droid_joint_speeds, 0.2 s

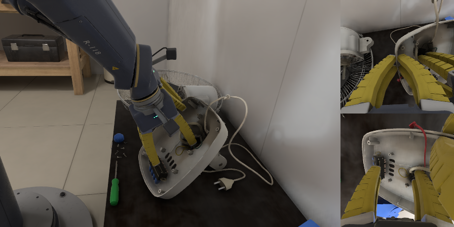R joints 34 5 -97 47 27 -41 -9, 512 -11 88, 39 12 -91, 88 25 41, 81. L joints 2 -4 -20 64 -30 -32 57, 537 88 147, 72 1 -70, 2 -100 1, 0. Camera 449 -473 432, 10 88 -46, 99 -8 5

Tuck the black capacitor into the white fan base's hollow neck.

[0.03, -0.04, -0.01, -0.11, 0.06, 0.07, -0.08, 0.27, 0.00, 0.00, 0.00, 0.00, 0.00, 0.00, 0.00, 1.00]
